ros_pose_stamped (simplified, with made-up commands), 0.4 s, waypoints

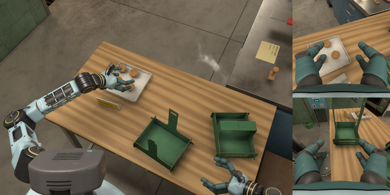R 370 -291 170, 13 90 -41, 99 -14 0, 79, tips 18 -48 131, 19 48 131, -19 48 131, -19 -48 132. L 599 225 174, 75 -32 -57, -39 -92 0, 80, tips 19 48 131, 19 -48 131, -19 -48 131, -19 48 131. Base. Camera 17 -234 1159, 46 27 -85, 47 -88 -3
right_pose: {position: {x: 0.3698, y: -0.2913, z: 0.1701}, orientation: {x: -0.634, y: -0.549, z: -0.413, w: 0.356}}
right_gripper: {position: 0.0794}
right_thumb: {thumb_x: 0.0185, thumb_y: -0.0480, thumb_z: 0.1312}
right_index: {index_x: 0.0186, index_y: 0.0476, index_z: 0.1313}
right_middle: {middle_x: -0.0186, middle_y: 0.0477, middle_z: 0.1313}
right_ring: {ring_x: -0.0186, ring_y: -0.0477, ring_z: 0.1316}
left_pose: {position: {x: 0.5993, y: 0.2249, z: 0.1737}, orientation: {x: 0.868, y: -0.179, z: 0.454, w: 0.092}}
left_gripper: {position: 0.0797}
left_thumb: {thumb_x: 0.0186, thumb_y: 0.0477, thumb_z: 0.1313}
left_index: {index_x: 0.0186, index_y: -0.0482, index_z: 0.1313}
left_middle: {middle_x: -0.0186, middle_y: -0.0478, middle_z: 0.1313}
left_ring: {ring_x: -0.0186, ring_y: 0.0477, ring_z: 0.1307}
base: {forward: 0.0000, left: 0.0000, turn_left: 0.000}

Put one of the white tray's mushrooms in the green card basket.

right_pose: {position: {x: 0.3713, y: -0.2871, z: 0.1708}, orientation: {x: -0.635, y: -0.549, z: -0.411, w: 0.355}}
right_gripper: {position: 0.0798}
right_thumb: {thumb_x: 0.0182, thumb_y: -0.0472, thumb_z: 0.1312}
right_index: {index_x: 0.0186, index_y: 0.0478, index_z: 0.1304}
right_middle: {middle_x: -0.0186, middle_y: 0.0485, middle_z: 0.1304}
right_ring: {ring_x: -0.0186, ring_y: -0.0481, ring_z: 0.1316}
left_pose: {position: {x: 0.6009, y: 0.2291, z: 0.1719}, orientation: {x: 0.868, y: -0.178, z: 0.453, w: 0.095}}
left_gripper: {position: 0.0795}
left_index: {index_x: 0.0186, index_y: -0.0480, index_z: 0.1306}
left_middle: {middle_x: -0.0186, middle_y: -0.0479, middle_z: 0.1306}
left_ring: {ring_x: -0.0186, ring_y: 0.0480, ring_z: 0.1307}
base: {forward: 0.0271, left: 0.0656, turn_left: 0.000}
